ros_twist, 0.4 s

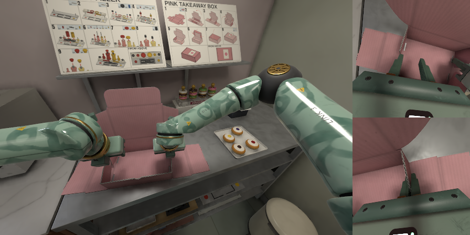R 526 -99 27, 43 -5 -90, -14 -99 -1, 3. L 514 96 98, 47 -6 -88, -11 -99 1, 42. Base. Head -18 35. Camera 196 -27 443, 78 -25 -57, -31 -95 0

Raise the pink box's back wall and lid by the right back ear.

right_twist: {linear: {x: 0.000, y: 0.002, z: 0.001}, angular: {x: 0.00, y: 0.00, z: 0.01}}
right_gripper: {position: 0.004}
left_twist: {linear: {x: 0.011, y: 0.092, z: -0.112}, angular: {x: -0.05, y: -0.23, z: -0.04}}
left_gripper: {position: 0.042}
cmd_vel: {linear: {x: 0.000, y: -0.001}, angular: {z: -0.002}}
head: {pan: 0.00, tilt: 0.00}
